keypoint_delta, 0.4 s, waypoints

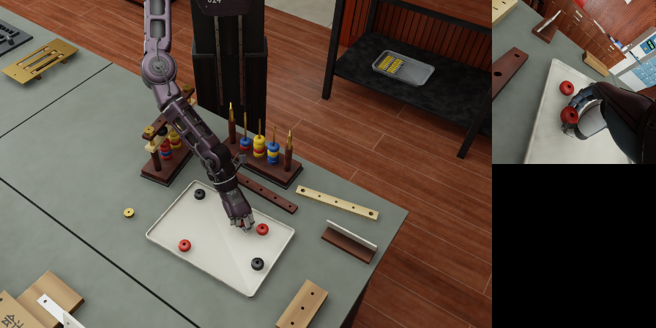R -21 1042 710, 0 100 0, 55 0 -84, 27, tips 13 21 104, 20 61 105, 5 60 105, -8 34 53, -18 33 48. Base. Camera 1061, -1 75 66, 100 1 0

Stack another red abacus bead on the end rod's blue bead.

R501488501508499489492499513t501514497i499492499m500493498r500500498l500500497 B500500500
